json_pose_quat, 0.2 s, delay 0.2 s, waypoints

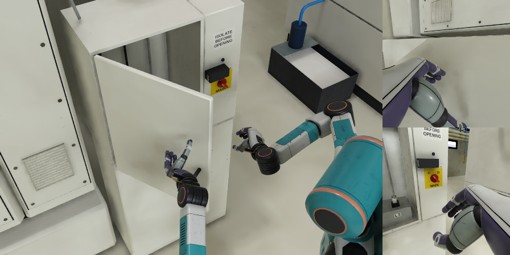R 388 -458 1081, 64 -30 -71, -11 -95 30, 41, tips 15 20 122, 21 76 123, 4 76 123, -12 76 120, -28 78 107. L 556 -244 1220, 9 -97 21, -67 9 74, 93, tips 15 10 122, 21 -103 119, 4 -105 123, -13 -106 119, -28 -102 98. Camera 266 649 2282, 18 -67 -72, -97 -26 -1
{"right": {"position": [0.388, -0.458, 1.081], "rotation": [0.162, 0.924, 0.003, 0.346], "gripper": 0.041, "thumb": [0.015, 0.020, 0.122], "index": [0.021, 0.076, 0.123], "middle": [0.004, 0.076, 0.123], "ring": [-0.012, 0.076, 0.120], "little": [-0.028, 0.078, 0.107]}, "left": {"position": [0.556, -0.244, 1.220], "rotation": [0.713, 0.599, -0.194, 0.307], "gripper": 0.093, "thumb": [0.015, 0.010, 0.122], "index": [0.021, -0.103, 0.119], "middle": [0.004, -0.105, 0.123], "ring": [-0.013, -0.106, 0.119], "little": [-0.028, -0.102, 0.098]}}

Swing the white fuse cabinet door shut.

{"right": {"position": [0.388, -0.457, 1.080], "rotation": [0.168, 0.922, -0.001, 0.349], "gripper": 0.042, "thumb": [0.014, 0.018, 0.122], "ring": [-0.012, 0.077, 0.120]}, "left": {"position": [0.557, -0.249, 1.220], "rotation": [0.717, 0.595, -0.194, 0.308]}}
